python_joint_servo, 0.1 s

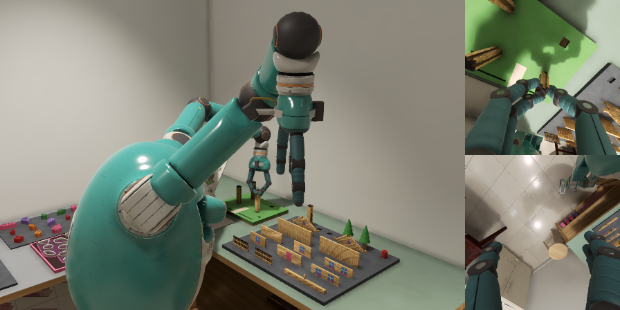R joints 143 16 84 86 49 115 3, 307 -437 525, 0 0 -100, 0 100 0, 126, tips 0 -75 146, 12 74 147, -12 74 147. L joints 80 106 -102 77 -56 70 -47, 319 628 99, -7 -16 -98, 91 -41 1, 4, tips 0 14 145, 12 -12 147, -12 -3 144. Torso joints 472. Base. Camera 200 -1184 789, 1 96 -28, 100 -1 0
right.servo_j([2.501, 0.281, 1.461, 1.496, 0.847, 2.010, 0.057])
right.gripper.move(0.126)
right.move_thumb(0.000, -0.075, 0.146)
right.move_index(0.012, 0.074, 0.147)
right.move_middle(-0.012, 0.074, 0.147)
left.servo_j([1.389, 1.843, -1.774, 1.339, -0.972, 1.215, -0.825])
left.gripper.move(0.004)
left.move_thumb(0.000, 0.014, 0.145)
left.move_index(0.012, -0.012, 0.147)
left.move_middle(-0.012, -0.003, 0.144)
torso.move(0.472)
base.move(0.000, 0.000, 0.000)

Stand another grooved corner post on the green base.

left.servo_j([1.391, 1.851, -1.773, 1.370, -1.007, 1.196, -0.793])
left.gripper.move(0.000)
left.move_thumb(0.000, 0.009, 0.144)
left.move_index(0.012, -0.004, 0.144)
